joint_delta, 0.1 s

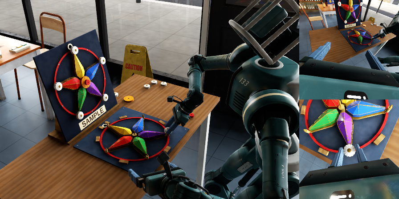R joints 62 42 -92 130 -154 83 83, 403 -103 51, 56 9 -82, 17 -99 0, 37. L joints 5 62 28 91 -59 85 -64, 437 421 289, 50 -79 -36, -87 -48 -13, 110. Torso joints 363. Base. Camera 361 1120 975, 9 -84 -53, -100 -10 -1

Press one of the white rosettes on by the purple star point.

R494499496494492495501490 L501500499499500500500500 B500500500
